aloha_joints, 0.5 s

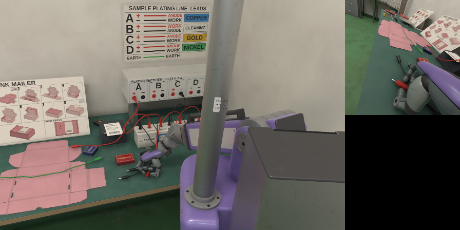R joints -30 61 26 43 -52 -67, 396 340 -3, -23 1 -97, 22 98 -4, 5, tips 17 31 104, 18 65 105, 6 36 87, -9 31 78, -18 33 70. Torso joints 689. Base. Camera -589 265 819, 88 -1 -47, 2 -100 5
[-0.531, 1.064, 0.026, 0.758, -0.908, -1.173, 0.05, 0.017, 0.031, 0.104, 0.018, 0.065, 0.105, 0.006, 0.036, 0.087, -0.009, 0.031, 0.078, -0.018, 0.033, 0.070, 0.689, 0.000, 0.000, 0.000]

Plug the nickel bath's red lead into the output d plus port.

[-0.532, 1.063, 0.026, 0.757, -0.907, -1.173, 0.00, 0.017, 0.036, 0.104, 0.019, 0.057, 0.104, 0.006, 0.036, 0.087, -0.009, 0.031, 0.078, -0.018, 0.033, 0.071, 0.689, 0.000, 0.000, 0.000]
